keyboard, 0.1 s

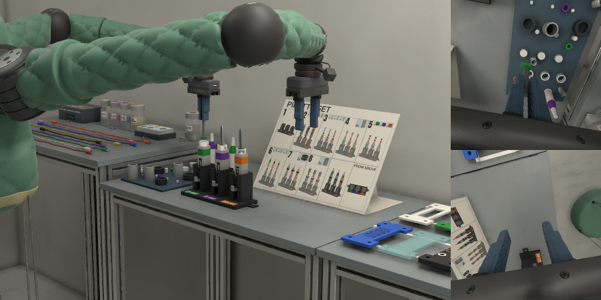R 203 317 1835, 0 100 0, -71 0 -70, 46. L -70 386 2377, 0 100 1, -65 -1 76, 7. Camera 591, 0 20 98, 100 0 0

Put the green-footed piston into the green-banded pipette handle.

L> d1 r7 s22 x7
